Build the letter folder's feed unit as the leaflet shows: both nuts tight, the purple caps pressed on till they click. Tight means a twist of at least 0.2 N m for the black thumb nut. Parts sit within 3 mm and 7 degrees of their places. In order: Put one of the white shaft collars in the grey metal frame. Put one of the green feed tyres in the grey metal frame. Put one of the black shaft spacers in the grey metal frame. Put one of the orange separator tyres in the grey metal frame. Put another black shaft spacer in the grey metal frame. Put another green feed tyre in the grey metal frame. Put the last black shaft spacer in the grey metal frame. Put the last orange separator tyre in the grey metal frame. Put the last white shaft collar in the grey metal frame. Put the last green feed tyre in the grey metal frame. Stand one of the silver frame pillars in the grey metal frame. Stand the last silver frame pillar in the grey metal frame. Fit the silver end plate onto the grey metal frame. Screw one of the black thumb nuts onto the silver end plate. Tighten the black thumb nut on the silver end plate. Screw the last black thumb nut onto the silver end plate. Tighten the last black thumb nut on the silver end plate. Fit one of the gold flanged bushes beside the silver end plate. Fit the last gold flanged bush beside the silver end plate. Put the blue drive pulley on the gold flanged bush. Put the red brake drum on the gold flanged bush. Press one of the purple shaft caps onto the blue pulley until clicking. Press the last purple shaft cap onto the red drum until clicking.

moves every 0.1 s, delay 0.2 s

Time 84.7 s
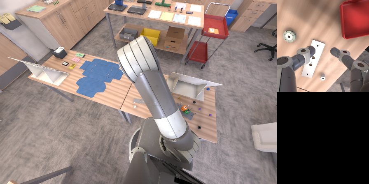C562 R523709340508600501524499403035t500470675i530625657m500528678r470623659e493551300

R445509486499483504500e492501492
R451508485499484504500e490503492
R462507487499488503500
R475504491499492502500
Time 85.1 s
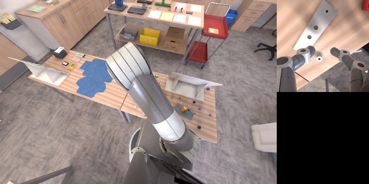C562 R497713334503600501550499413035t500470675i530625657m500528678r470624657e487553295

R488502495499496502500
hold
hold
hold
